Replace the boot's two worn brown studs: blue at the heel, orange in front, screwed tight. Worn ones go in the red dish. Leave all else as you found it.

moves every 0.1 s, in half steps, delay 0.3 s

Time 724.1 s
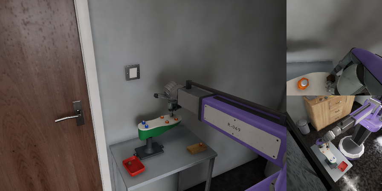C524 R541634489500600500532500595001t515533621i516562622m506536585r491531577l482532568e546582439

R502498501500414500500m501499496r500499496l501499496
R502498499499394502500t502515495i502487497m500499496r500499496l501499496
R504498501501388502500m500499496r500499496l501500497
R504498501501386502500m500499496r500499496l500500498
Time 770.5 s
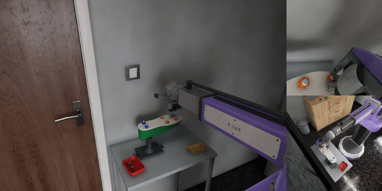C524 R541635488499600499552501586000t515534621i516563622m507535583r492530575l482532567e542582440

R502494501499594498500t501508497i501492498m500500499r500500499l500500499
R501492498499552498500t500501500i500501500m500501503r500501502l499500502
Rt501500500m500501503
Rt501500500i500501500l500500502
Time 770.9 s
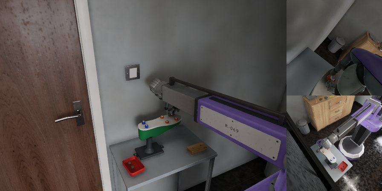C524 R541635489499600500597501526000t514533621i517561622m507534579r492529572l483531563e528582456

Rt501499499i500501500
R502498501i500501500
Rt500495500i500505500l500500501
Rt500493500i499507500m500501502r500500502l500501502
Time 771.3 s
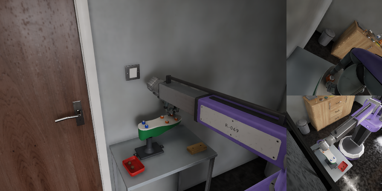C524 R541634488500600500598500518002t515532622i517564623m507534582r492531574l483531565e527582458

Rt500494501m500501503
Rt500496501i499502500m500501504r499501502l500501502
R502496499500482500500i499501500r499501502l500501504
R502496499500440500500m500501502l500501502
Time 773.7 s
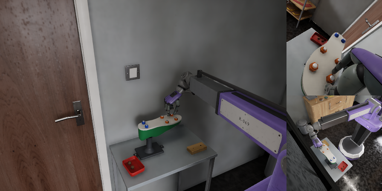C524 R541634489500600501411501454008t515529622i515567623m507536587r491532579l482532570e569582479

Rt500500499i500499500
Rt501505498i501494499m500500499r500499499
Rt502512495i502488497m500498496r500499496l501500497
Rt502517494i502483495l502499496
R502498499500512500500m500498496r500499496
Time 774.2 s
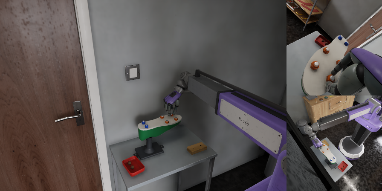C524 R541634489500600500412500452004t515531622i516563622m507536587r491532579l482532570e569582480

R502498499500528500500m500498496r500499496l501499496
R502498499500560500500m500498496r500499496l501499496
R502498499500592500500m500499496r500499496l501499496
R502498499500612500500m500499496r500499496l501500496
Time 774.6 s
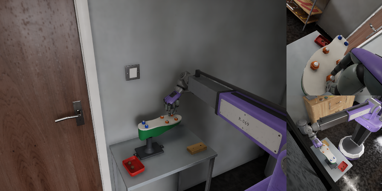C524 R541634489500600500410500456000t515533621i516561622m507534582r491530575l483531566e570582479

R502498499502618501500t503515494m500499496r500499496
R501498498502618501500m500499496r500499496l500500498
R501498498502618501500m500499496r500499496l500500498
R502498499502616499500
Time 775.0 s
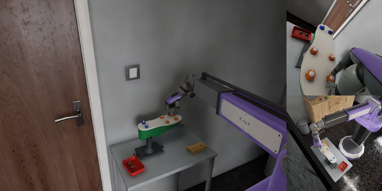C524 R541635489501600499402501519000t514533621i516561622m507533577r492529570l484530560e573582460

R501496498502616499500t504515495m500500497r500500496l500501499
R501496498502614499500
R501498498502618499500
R501498498503620497500m500501498r500500497l501500500
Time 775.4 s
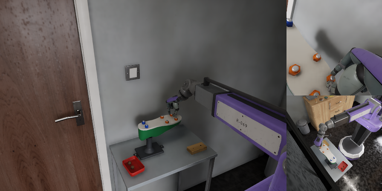C524 R541635489500600498446502584000t514534621i516562622m507532573r492528567l483530558e564582442

R501496498503620497500
R500496500501618496500
R500498500501620496500
R500498500499620498500
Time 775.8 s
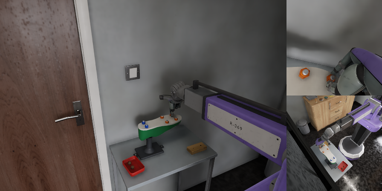C524 R541635489499600499524501597000t514534621i516562622m507532571r492528565l483531556e547582439

R500496500499620498500t503514495l500500501
R500496500499592498500t502507498i501493498r500500499
R501494498499548498500t501500500i500501500r500500501l501500500
R502494499499516498500t501499500r500500501l501500500
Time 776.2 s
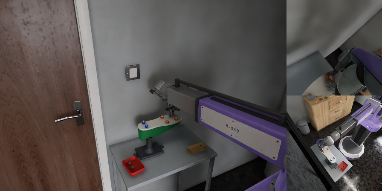C524 R541634489498600500588501548000t514534622i516561622m507533570r492528564l483531556e530582452

R502494499r500500499
Rt500499500i500501500r500500499
Rt500499500
Rt500495500i500506501m500500502r500500501l500500502
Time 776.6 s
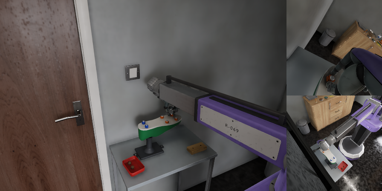C524 R541634489500600501598500518001t514532622i516563622m507533570r492528565l483531556e527582458

Rt501493500i500507501m500500506r500500504l499500506
Rt501494500m500500509r499502508l499501510
Ri499503500m500502507l499501507
R502498499500494500500i499501500m500501505r500501505
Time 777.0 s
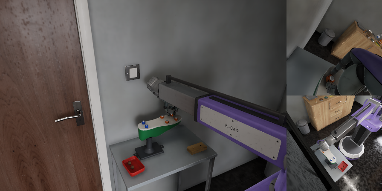C524 R541634489500600500598500518008t514528622i516568623m507533573r492528567l483531558e527582458

R502496499500460500500t500499500m500501503r500501503l500501502
R502496499499418502500m500501503r500501504l500501505
R501494496499394502500m500501503l500501505
R503494497500386500500m499501503l500500504
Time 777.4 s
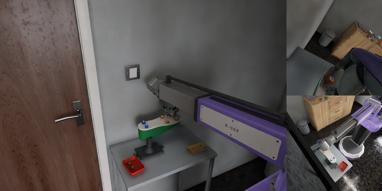C524 R541634489500600500596500528013t515525622i515571623m507534580r492530574l482532565e528582455

R502492499502384501500m499501503l500500502
R502494499502386501500m500501503
R502494499501386502500m500501503
R504496499501386502500
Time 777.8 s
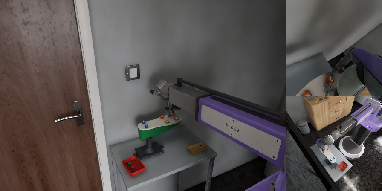C524 R541633489501600498551501586014t515524622i515571623m506535584r492531578l482532570e541581441

R504496499501386502500
R504498499501386504500
R504498501501386504500
R504500501501384504500
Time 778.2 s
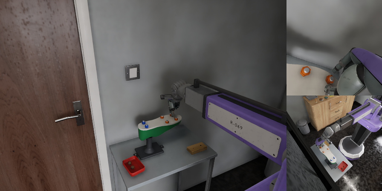C524 R541633488502600499474502597014t515524622i515571623m506536587r492531578l482532570e559580439

R502500501501386504500
R502500501499386504500
R502500501498384501500
R502502501498388501500t500501500i500496499
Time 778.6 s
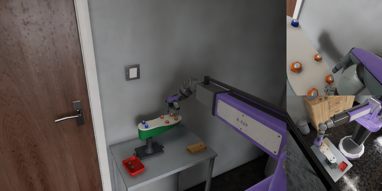C524 R541633488502600500414501550014t515524622i515571623m506536587r492531578l482532570e572581453

R502502501498410501500t500504500i501493499
R502502501498438501500t500505500
R501500498498468501500i500499500
R501500498t500504500
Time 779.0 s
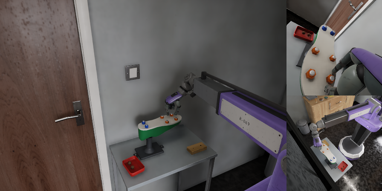C524 R541634489501600501402501479011t515525622i515567622m506536587r492531578l482532570e572582473

R501500498t500504500
Rt500504500
Rt500504500
Rt500499500
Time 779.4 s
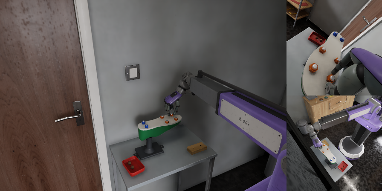C524 R541635489500600500406500466006t515531622i515566622m506536587r492531578l482532570e571583477

Rt500499500
hold
R502498499500506500500
R502498499500522500500t500503499i500502500
R502498499500546500500t501508498i501496500m500499497r500500498l501500499
R501498498500574500500t501513495i501490498m500498496r500499496l502499496
R501498498502596501500t502515494i502487497m500498496r500499496
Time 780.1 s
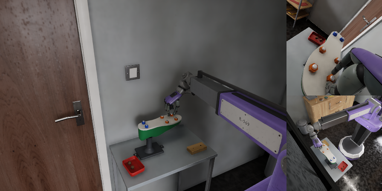C524 R541635489500600500405500469005t515531622i515566622m506536587r492531578l482532570e571583476

R501498496502608501500m500498496r500499496l502499496
R501496496502612501500t503515495i502489497m500498496r500499496l501499496
R499496498502612501500m500499496r500499496l501499496
R499496498502610501500m501499496r500499496l501500496
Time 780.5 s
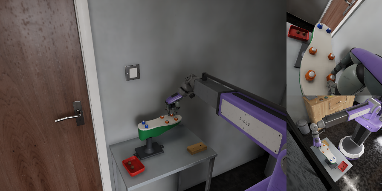C524 R541635489501600499402501522000t514534621i516563622m506534583r492530575l483531566e573583459

R499496498502610499500m501499496r500499496l501500497
R498498499502608499500m500499496r500499496l501500497
R498496499502608499500t504514495i501488497m500499496r500499496l500500498
R498496499504594499500m500499496r500500496
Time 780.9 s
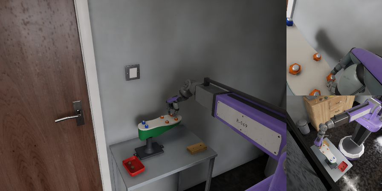C524 R541635488500600498446502584000t513535621i516563622m507533578r492529570l484530561e565582442

R499496502505556497500
R499496502503522497500m500500497r500500497l500501499
hold
hold
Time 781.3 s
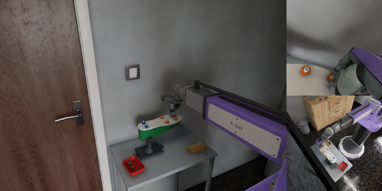C524 R541635488499600499510501599000t513535621i516563622m507532573r492528567l483530558e552582437

R500496500500470500500t504513496i501491498m500501499
R500494500500440500500t502505498i501496499
R501492502500424500500t500499500i501500500m500500501r500500501
R501492502500422500500
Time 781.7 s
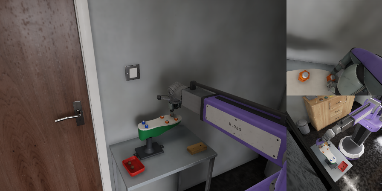C524 R541635488500600500513500599000t513535621i516563622m507532571r492528565l483531557e552582437

R502492501499422502500t499500500i500501500
R502494499501422502500t499500499
R502498499499422502500t499499499i499502500r500500499
R504500501499426502500t501500500i499505501m499504515r499503512l499501514
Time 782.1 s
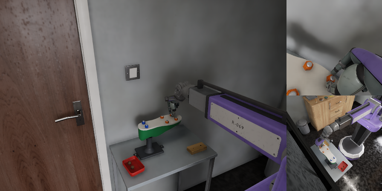C524 R541634489501600500462501593001t514532622i516564622m507532572r492528566l483531557e563581441

R504502501499436502500t501499501i499502501
R502502499499452502500t501499501i500499500
R501504498498472501500i500495499
R502504499l500501501
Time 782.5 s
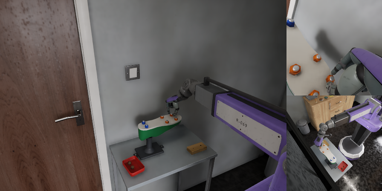C524 R541634489501600501421500562004t514531621i515568623m507533580r492529572l483531564e571582451

R502502499498500499500i500499500
Ri500502501
Ri500501500
Ri500498500
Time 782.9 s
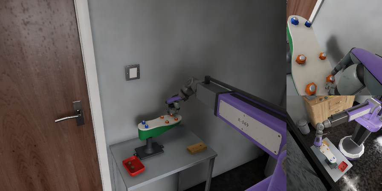C524 R541635489500600500412500547004t515531622i516564622m506536587r491531578l482532570e573582454

hold
Ri500499500
Ri500498500
R501502498500502500500i500495499
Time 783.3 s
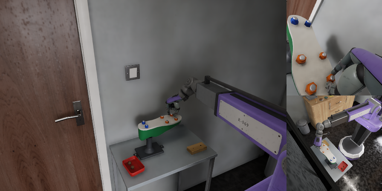C524 R541635489501600500412501548004t515531622i516564622m506536587r491531578l482532570e572582454

Ri500499500
Rt502512496i502488497m500500498r500500498l501500499
R502504499t503525490i504476492m500498496r500499496l501499496
Rt505534483i507465485m500498496r500499496l502499496
Rt505532484m500498496r500499496l502499496
Ri507465484m501498496r500499496l502500496
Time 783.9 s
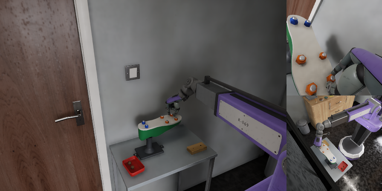C524 R541635489501600500413501549000t515533621i516561622m506536585r491531577l482532569e572583454

Rm501499496r500499496l501499496
Rm500499496r500499496l501499496
R502502501499506502500m500499496r500499496l500499496
R502502501499520502500m500499496r500499496
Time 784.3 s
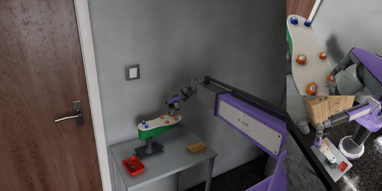C524 R541635489501600500413501549000t514534621i516561622m507533580r492530572l484531563e572583454

R501502498500534500500m500499496r500499496
R501502498502540499500m500499496r500500496l500501498
R501502498502540501500
R502502501500540500500m500500497r500500497
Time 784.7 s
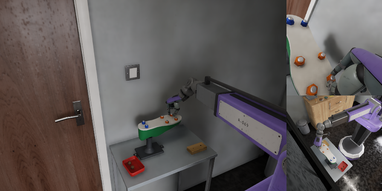C524 R541635489500600499419500559000t514534621i516561622m507532575r492528568l483530559e571583451

R502502501500540500500
R502502501500540500500m500501498r500500497
R502502499502540501500
R502502499502542499500
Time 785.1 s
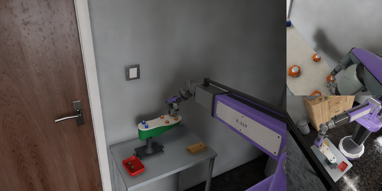C524 R541635489500600499438501579000t513534621i516561622m507532571r492528566l483531557e568583445

R501502498501542498500
R502502501500542500500
R502502501500540500500
R502502499502540501500t508532483
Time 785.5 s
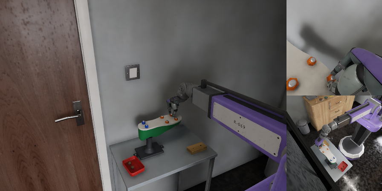C524 R541635489500600500463500593000t513534621i516561622m507532570r492528564l483531557e563582441

R502502499501540498500
R502502499501542498500
R502502501500542500500
R501502498500542500500
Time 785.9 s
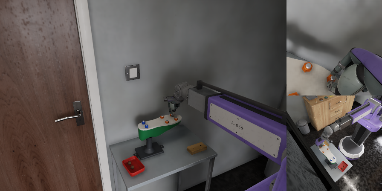C524 R541635489500600500489500599000t514535621i516561622m507532570r492528564l483531557e557583438

R501502498500540500500
R502502501501540498500
R502502501501540498500
R502502499500542500500
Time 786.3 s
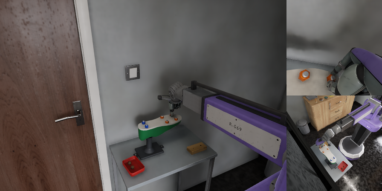C524 R541635489500600499518501598000t514534621i516561622m507532570r492528564l483531557e550582438

R502500499500534500500t504519493i503480494r500500499
R501496498501520498500t500502500i500498500r500500499
R501492498501508498500t500499500i500501500r499500500
R502490499r499500500
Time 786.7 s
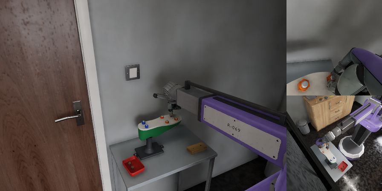C524 R541635489499600500543501590000t514534621i516561622m507532570r492528564l483531557e544582440

R502490499t500500499i500501500r500500499
Rt500500499r500500499
Rt500496500i499504501
Rt501493501i500507501m500500506r500500503l500500506
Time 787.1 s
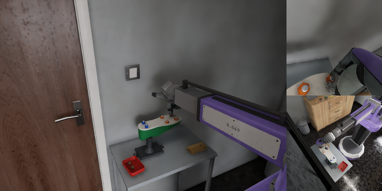C524 R541634489500600500546500589000t513533621i516563622m507532570r492528565l483531557e543582440

Rt501492501i499507501m500502511r500502509l500500505
Rm500501507l500501509
Rt501497500m500501504r500501505l500500505
Ri500501500m500501503r499501505l499501507
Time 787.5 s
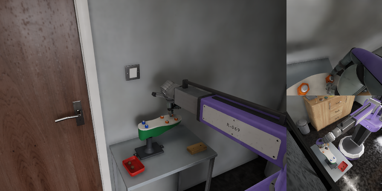C524 R541633489500600500546500589009t514527622i515569623m507533576r492529569l483531560e543581440

R502496499500492500500r499501503l500501502
R502496499500466500500m499501503r500501503l500501502
R502496499499440502500m499501503r500501501l500501502
R502496499499426502500m500501503l500501503
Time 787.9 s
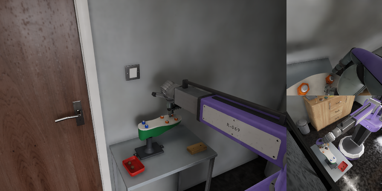C524 R541633489500600500544500590014t515524622i515571623m507534581r491531577l482532568e543581440

R502496501502424501500m500501503
R502500501502424501500m500501503
R502502499501422502500l500500501
R502502499499422502500
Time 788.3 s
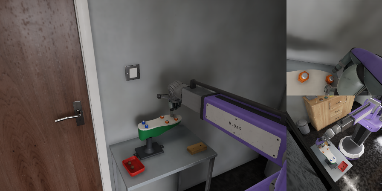C524 R541633489501600499500501600014t515524622i515571623m506535585r491532578l482533570e554581438

R502500501499426502500t500502500i500494499
R502500501499438502500t500504500i501491499
R502502501499452502500t500504500i501494499
R502504499499474502500t500504500i500499500
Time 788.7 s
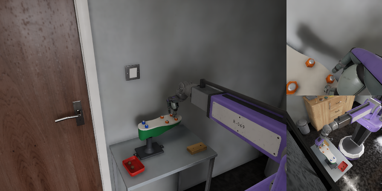C524 R541634488501600500450501587014t515524622i515570623m506536587r491532578l482532570e565582442

Rt500504500i500501500
R501500498t500504500
Rt500504500
Rt500504500
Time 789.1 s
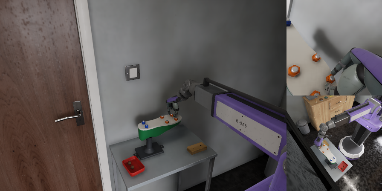C524 R541635489501600500433500574006t515529622i516564622m506536587r491532578l482532570e569582446

Rt500504500i500501500
Rt500499500
Rt500499500
R502500501500502500500i499501501
R502502501t501506498i500501500m500500499
Rt502517494i502488497m500499497r500499496l501499498
R501504498t503529486i504474491m500498496l501499496
